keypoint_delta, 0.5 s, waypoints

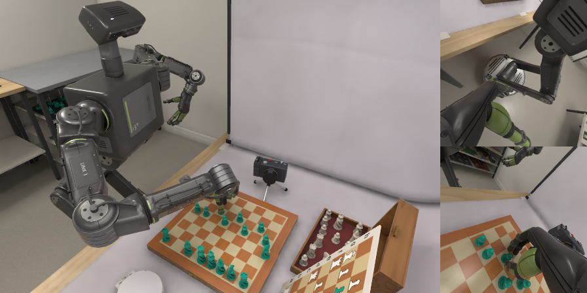R -4 646 648, 1 100 0, 9 0 100, 20, tips 15 28 125, 25 63 125, 7 64 126, -10 41 61, -22 40 55. L -266 598 1235, -87 48 10, -24 -60 76, 96, tips 15 12 123, 21 -106 124, 4 -106 125, -13 -107 122, -28 -104 102. Base. Camera 1453, -1 55 84, 100 1 0

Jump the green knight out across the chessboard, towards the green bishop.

R500499500500500496501500505t500499500i500502500m500502499r500499505l501499504 L499500500500499499500500500 B500500500
